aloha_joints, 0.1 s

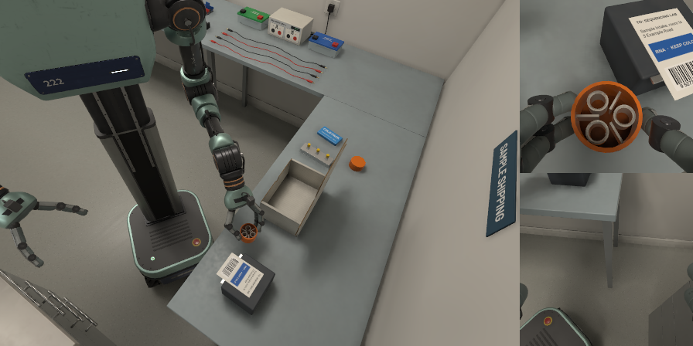R joints -46 50 137 47 -33 71, 328 -201 190, 53 53 -67, 71 -71 0, 126, tips 0 -75 146, 12 74 147, -12 74 147. L joints -20 6 114 2 -52 105, 460 266 95, 66 3 -75, 15 -98 10, 48, tips 0 33 145, 12 -31 147, -12 -32 147. Torso joints 881. Base. Camera 771 103 882, -51 29 -81, 41 91 7
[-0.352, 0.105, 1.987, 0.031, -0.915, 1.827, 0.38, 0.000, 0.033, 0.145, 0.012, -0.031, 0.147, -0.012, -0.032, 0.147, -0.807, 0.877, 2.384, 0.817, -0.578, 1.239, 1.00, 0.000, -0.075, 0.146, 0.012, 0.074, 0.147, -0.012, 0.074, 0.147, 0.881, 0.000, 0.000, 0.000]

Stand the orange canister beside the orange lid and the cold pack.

[-0.359, 0.146, 2.099, 0.143, -1.020, 2.131, 0.26, 0.000, 0.020, 0.142, 0.012, -0.020, 0.145, -0.012, -0.021, 0.145, -0.807, 0.877, 2.385, 0.816, -0.578, 1.240, 1.00, 0.000, -0.075, 0.146, 0.012, 0.074, 0.147, -0.012, 0.074, 0.147, 0.881, 0.000, 0.000, 0.000]
